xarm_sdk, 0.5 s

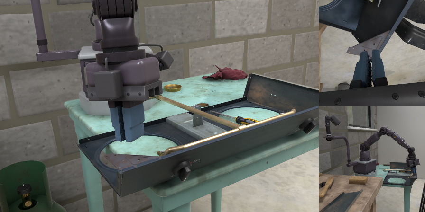R 530 -6 126, 13 3 -99, 58 81 10, 6. Camera 960 -32 307, -93 16 -32, 18 98 -4
arm.set_servo_cartesian([529.7, -6.4, 126.1, 174.3, 5.1, 143.6])
arm.set_gripper_position(55)

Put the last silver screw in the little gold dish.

arm.set_servo_cartesian([448.7, 76.7, 148.8, 155.2, 16.9, 147.4])
arm.set_gripper_position(47)
